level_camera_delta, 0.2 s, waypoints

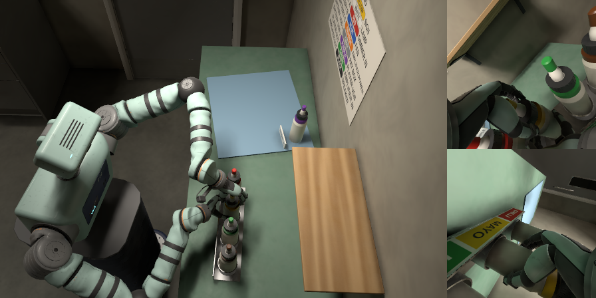R 30 1210 543, 85 53 -6, 7 0 100, 50, tips 13 7 105, 18 70 105, 3 70 105. L 33 1129 538, -1 100 -1, -100 -1 6, 49, tips 13 -8 105, 20 -70 105, 6 -70 105. Base. Camera 1306, 0 83 55, 100 0 0

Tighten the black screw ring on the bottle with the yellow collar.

R500500500500500500486t502536491i499477496m500486497 L500499500502447500501t500500500m500500500 B500500500
